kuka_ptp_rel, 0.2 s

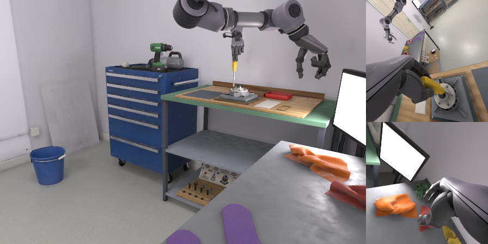R joints -21 28 114 10 -57 26, 381 -400 1120, 0 0 -100, 98 -18 0, 41, tips 15 19 124, 23 75 126, 5 75 125, -11 40 66, -27 38 59. L joints 13 38 75 71 -103 -115, 395 452 1106, 9 -2 -100, 32 95 1, 19, tips 15 -28 124, 22 -64 125, 5 -62 125, -12 -43 56, -28 -40 50. Torso joints 795. Base. Camera -206 -1330 1243, 15 95 -29, 99 -15 1

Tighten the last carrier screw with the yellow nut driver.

R: PTP_REL {A1 0.14, A2 0.07, A3 -0.06, A4 0.06, A5 -0.02, A6 -0.01}
R: GRIP(41.7)
L: PTP_REL {A1 0.75, A2 -0.54, A3 -0.56, A4 -0.95, A5 -0.99, A6 -0.87}
L: GRIP(4.9)
